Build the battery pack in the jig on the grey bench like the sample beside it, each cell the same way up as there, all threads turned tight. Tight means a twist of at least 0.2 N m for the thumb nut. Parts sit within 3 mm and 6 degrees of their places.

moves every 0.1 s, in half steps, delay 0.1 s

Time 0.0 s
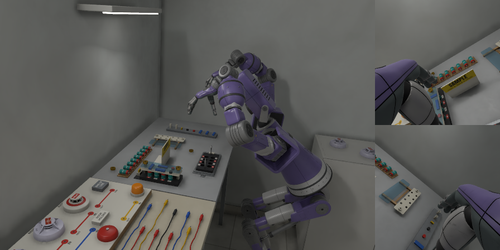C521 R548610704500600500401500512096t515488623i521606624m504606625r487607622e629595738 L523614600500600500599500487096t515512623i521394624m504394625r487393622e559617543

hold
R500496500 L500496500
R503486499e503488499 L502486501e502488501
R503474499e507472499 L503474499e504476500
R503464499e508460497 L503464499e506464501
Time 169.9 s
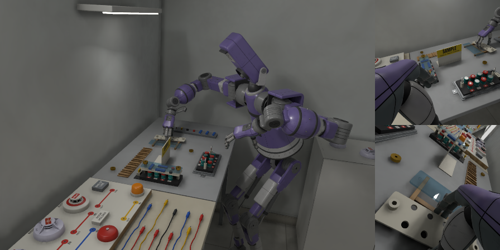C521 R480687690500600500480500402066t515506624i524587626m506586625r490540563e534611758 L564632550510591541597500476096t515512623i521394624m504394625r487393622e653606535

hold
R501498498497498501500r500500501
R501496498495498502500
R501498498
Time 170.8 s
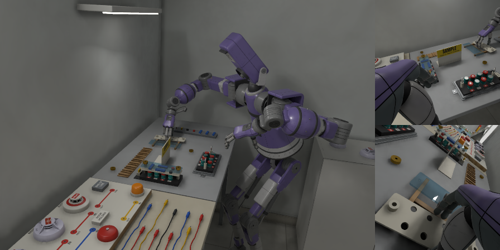C521 R480686689499600498481498402066t515506625i524587626m506587625r490540566e535611758 L564632550510591541597500476096t515512623i521394624m504394625r487393622e653606535

R500502500500490500500
R500500500
hold
hold
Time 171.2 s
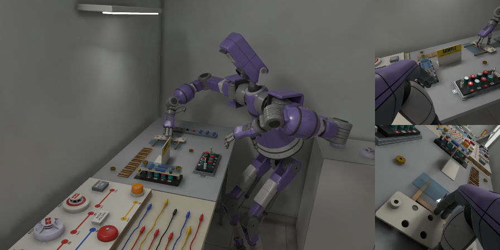C521 R480687689499600498487498401066t515506625i524587626m506587625r490540566e534611758 L564632550510591541597500476096t515512623i521394624m504394625r487393622e653606535

hold
hold
R499500502
hold
hold
R500502500
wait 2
Rt500504500i500496500m500495501
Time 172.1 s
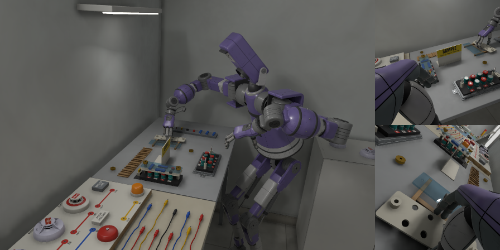C521 R480687690499600498487498401066t515506625i524587626m506587625r490540566e534611758 L564632550510591541597500476096t515512623i521394624m504394625r487393622e653606535

hold
Rt500504500i500496500m500495500
Rt500504500i500496500m500495500
Rt500504500i500495500m500494500
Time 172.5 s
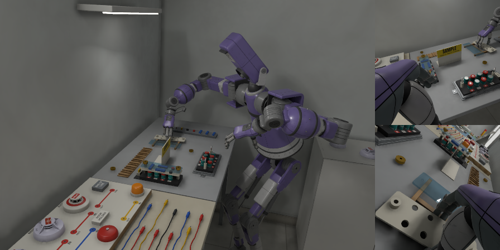C521 R480687690499600498487498401058t515510625i524583626m506582626r490540566e534611758 L564632550510591541597500476096t515512623i521394624m504394625r487393622e653606535

Rt500499500m500499500
Rt500501500i500500499m500499500
Rt500507500i499498500m500497499r500500499
Rt500513499i499496500m500494499r500500497
Rt501515498i499494499m500493498
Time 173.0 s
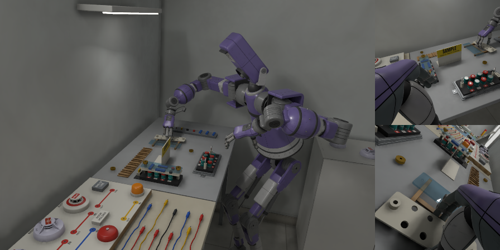C521 R480687690499600498487498401056t515510625i524580625m506580626r490540566e534611758 L564632550510591541597500476096t515512623i521394624m504394625r487393622e653606535

R500498500i500494499r500500497
R500494500t501514498i500492499m500491498r500500497
R500492500
R500490500r500500497
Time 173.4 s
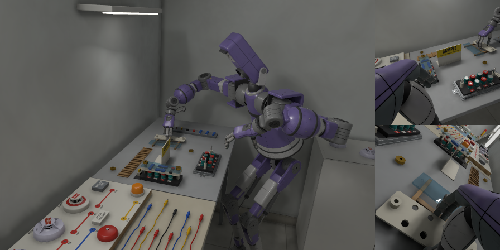C521 R480686690499600498487498401053t515511624i524580625m507580625r490540562e534611758 L564632550510591541597500476096t515512623i521394624m504394625r487393622e653606535

R500490500
Rt500515499r500501497
hold
hold
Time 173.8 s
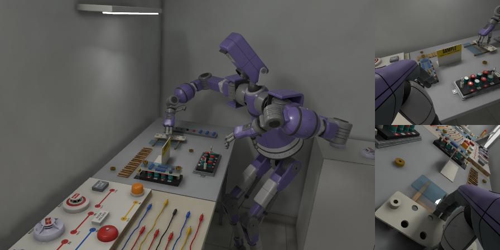C521 R480685690499600498487498401053t515511624i524579625m507579625r490540559e534611758 L564632550510591541597500476096t515512623i521394624m504394625r487393622e653606535

R506480492500494500500r500501498
R515460481500488500500
R535448452500474500500
R555444422500458500500t501516499r500501499
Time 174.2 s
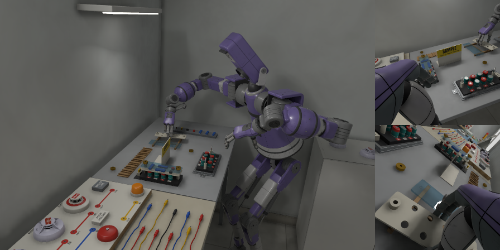C521 R482681688499600498491498400053t515511624i524579625m507579625r490542556e535610758 L564632550510591541597500476096t515512623i521394624m504394625r487393622e653606535

R568448403500448500500e454492471
R574456393500442500500e437490454
R576466390498440499500e428490441
R582472386499438497500e417490421
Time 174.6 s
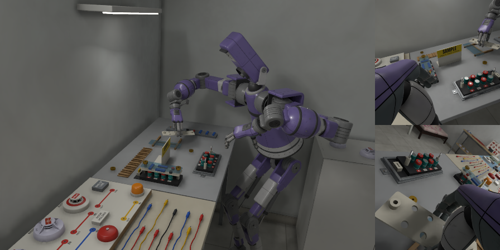C521 R495670669499600498526498404053t515511625i524579625m507579625r490543556e526609753 L564632550510591541597500476096t515512623i521394624m504394625r487393622e653605535

R581476389499438497500e417490408
R583480384500436500500e416492390
R583484384498436499500e421494368
R581488383498438499500e432496353
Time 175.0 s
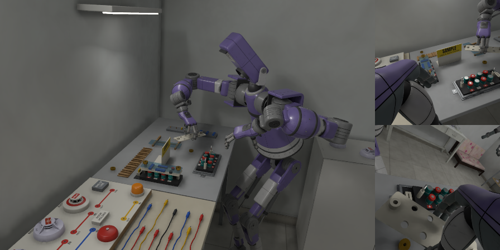C521 R513665645501600498567498426053t515511625i524579625m507579625r490543556e509607733 L564632550510591541597500476096t515512623i521394624m504394625r487393622e653606535

R580496387498438499500e447502345
R577502392498442499500e466508342
R565514413498452499500t502515498e483514367
R544520441500468500500e496516406
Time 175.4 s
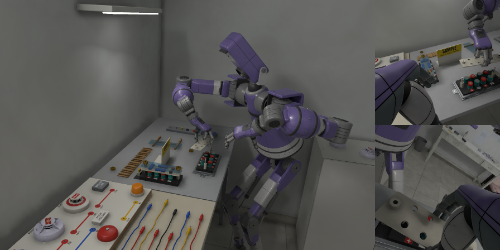C521 R530663621502600499593498463053t515511625i524579625m507579625r490543556e497607700 L564632550510591541597500476096t515512623i521394624m504394625r487393622e653605535

R522524470500484500500e501516450
R507520490e501512483
R500512500498500499500e500504500
R499504502e500502500
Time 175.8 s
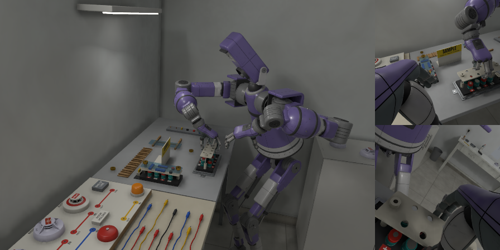C521 R536668613502600499597498477053t516511624i524579625m507579625r490543556e497610687 L564632550510591541597500476096t515512623i521394624m504394625r487393622e653605535

hold
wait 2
R499502502
R497506501
R497508501502500501500
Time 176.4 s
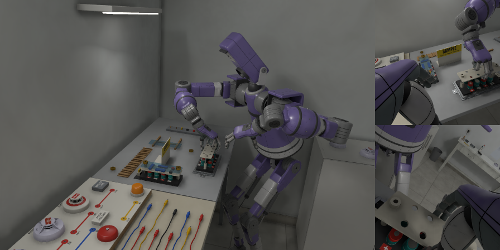C521 R536668613503600498597497477053t516511624i524579625m507579625r490543556e497610687 L564632550510591541597500476096t515512623i521394624m504394625r487393622e653605535

R499506502
R500504500
R500504500
R500506500
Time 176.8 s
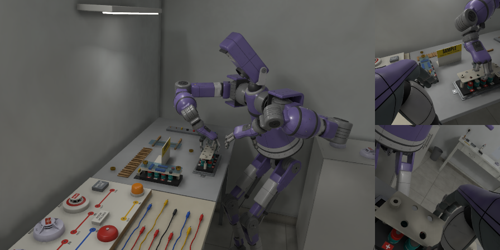C521 R536670614502600499597498477053t516511624i524579625m507579625r490543556e497611687 L564632550510591541597500476096t515512623i521394624m504394625r487393622e653605535

hold
R500504500
R500504500
Rt500515499m499492499
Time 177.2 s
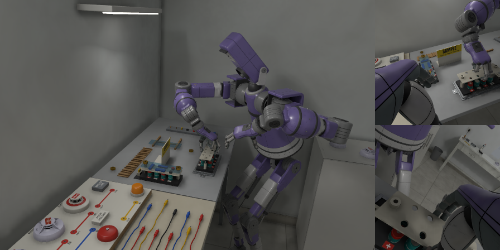C521 R536671614502600499597498477053t516511624i524579625m507579625r490543556e497611687 L564632550510591541597500476096t515512623i521394624m504394625r487393622e653605535

hold
hold
R500510500
R500520500
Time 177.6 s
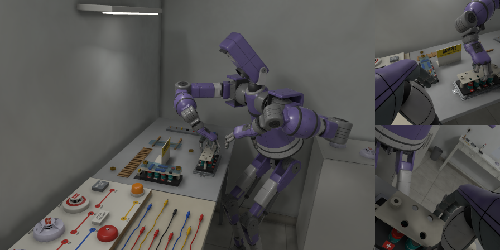C521 R536671614502600499597498477053t516511624i524579625m506579626r490543556e497612687 L564632550510591541597500476096t515512623i521394624m504394625r487393622e653605535

R500524500
R500522500
R500518500
R500510500
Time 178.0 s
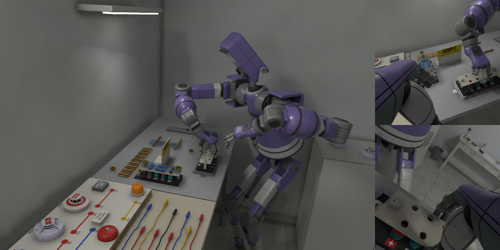C521 R536676614502600499597498477053t516511625i524579625m506579626r490543556e497614687 L564632550510591541597500476096t515512623i521394624m504394625r487393622e653605535

R500504500
R500502500
hold
hold
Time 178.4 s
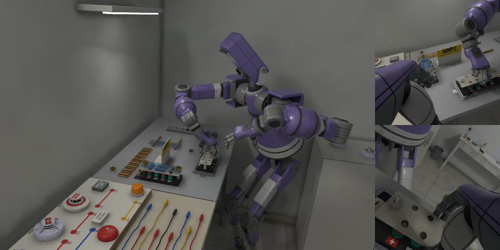C521 R536677614502600499597498477055t516509625i524580625m506579626r490543556e497615687 L564632550510591541597500476096t515512623i521394624m504394625r487393622e653605535

Rt500508500i500497500m500496499
Rt501500500i500499500m500499500
Rt500499500i500501500m500501500
Rt500499500i500502500m500502500
Rt500498500i500503500m500503500
Rt500498500i500503500m500503500
Rt500496500i500505500m500506500r500499504
Rt499499500r500497506
Rr500498508
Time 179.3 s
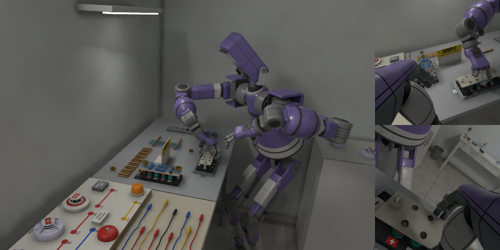C521 R536677614502600499597498477064t516506625i524585625m506585626r490542558e497615687 L564632550510591541597500476096t515512623i521394624m504394625r487393622e653605535

hold
R500494500r500500504
R500482500
R500472500r500500502
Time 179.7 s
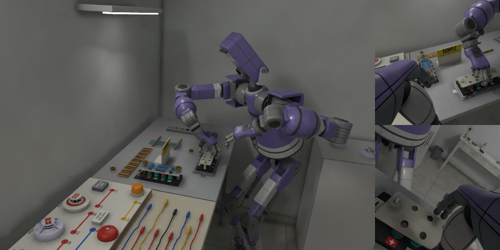C521 R536676614502600499597498477065t515507625i524586625m506587626r490540565e497615687 L564632550510591541597500476096t515512623i521394624m504394625r487393622e653605535

R500472500e498480504
R500470500e498476504
R500466500
R500466500
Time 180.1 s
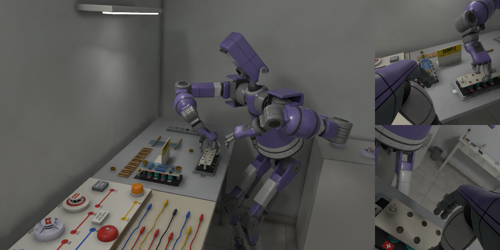C521 R536670614502600499597498477065t515507625i524586625m506587626r490540566e497611687 L564632550510591541597500476096t515512623i521394624m504394625r487393622e653605535

R500472500
R500482500
hold
hold
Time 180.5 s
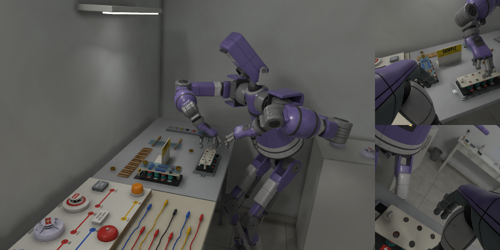C521 R536665614502600499597498477065t515507625i524586625m506587626r490540566e497609687 L564632550510591541597500476096t515512623i521394624m504394625r487393622e653605535

hold
Ri499502500m500499499
Rt500496501i497506501m499488496
Rt500489500i495513500m499469482
Rt500484499i493516499m499462464
Rt500486498i494512498m500471460
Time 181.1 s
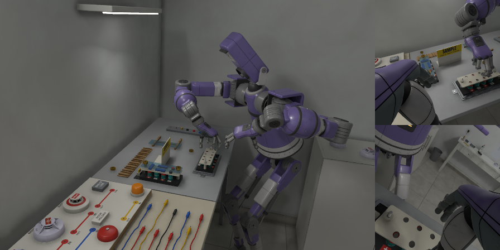C521 R536665614502600499597498477066t515502625i521593626m506573620r490540566e497609687 L564632550510591541597500476096t515512623i521394624m504394625r487393622e653605535

Ri498507498m500488470
Ri498502499m501496487
Rm501498493
Rm501499496
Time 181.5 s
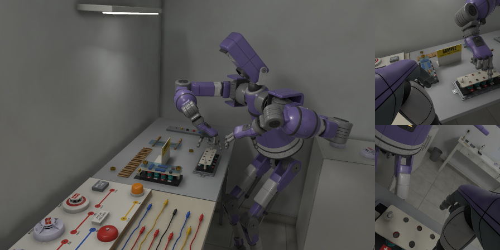C521 R536665614502600499597498477071t515489623i516605624m505544579r490540566e497609687 L564632550510591541597500476096t515512623i521394624m504394625r487393622e653605535

hold
hold
hold
hold
R502490516502500495500t500505501i500488502
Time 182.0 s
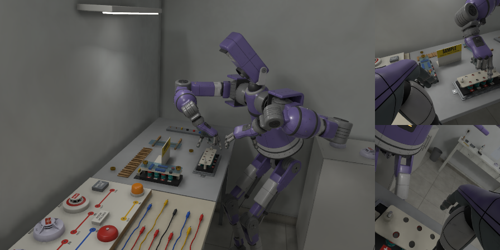C521 R536665614502600499597498477071t515488623i515605624m506543575r490540566e497609687 L564632550510591541597500476096t515512623i521394624m504394625r487393622e653605535

R502482538503500488500t500510501i500483502
R507482573507500479500t500512501i500484501e502508564
R511486602508500473500t500513500i500488500e507512591
R514494620508500473500t500512500i500488500e516516610
